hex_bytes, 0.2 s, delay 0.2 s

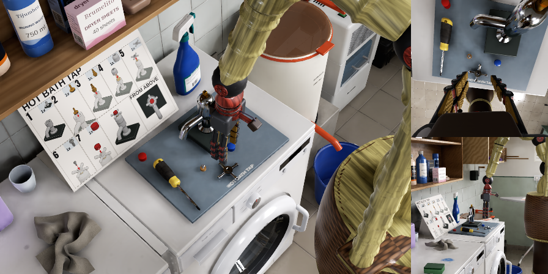R 4 1172 857, -4 100 4, 56 -1 83, 60. Camera 1296, -4 79 61, 100 5 0

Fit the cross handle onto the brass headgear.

7F08008EC80B7D88088BC
